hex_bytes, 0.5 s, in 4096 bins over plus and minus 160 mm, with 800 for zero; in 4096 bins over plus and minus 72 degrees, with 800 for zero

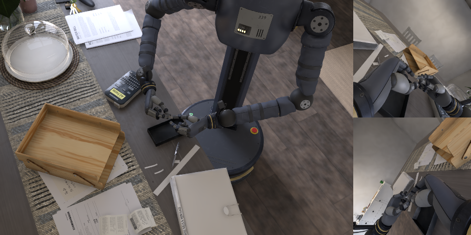R 46 1317 918, 83 10 -55, -56 13 -82, 0, tips 15 43 124, 16 54 125, 6 45 65, -10 42 58, -22 41 53. L 77 1327 900, -91 11 40, 41 0 91, 7, tips 15 -31 124, 15 -63 126, 7 -43 74, -10 -40 66, -21 -39 59. Camera 1433, 5 82 57, 100 -7 0

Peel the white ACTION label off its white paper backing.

8067F4802800800800FFF80080080080080080080080080080080080080080080081A7FF807800800800EC7800800800800800800800800800800800800800800800
